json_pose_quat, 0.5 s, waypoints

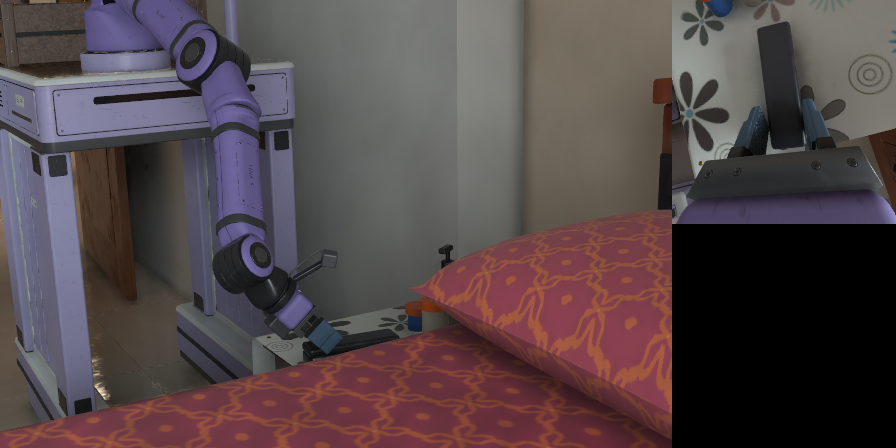R 972 5 49, 10 67 -73, 99 -15 -1, 44. Camera 2256 -657 584, -86 46 -23, 48 88 -3
{"arm": {"position": [0.972, 0.005, 0.049], "rotation": [0.242, -0.708, -0.604, -0.275], "gripper": 0.044}}

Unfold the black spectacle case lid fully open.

{"arm": {"position": [0.965, 0.006, 0.051], "rotation": [0.278, -0.742, -0.558, -0.245], "gripper": 0.040}}
